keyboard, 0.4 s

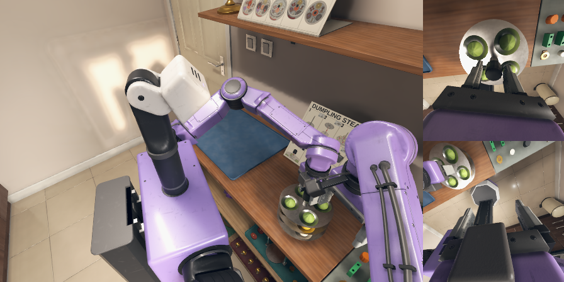R 232 465 249, 0 100 0, 32 0 -95, 94. L 264 666 449, 0 100 0, 27 0 -96, 46. Base. Camera 863, -7 66 75, 99 10 0

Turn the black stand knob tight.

L> q48
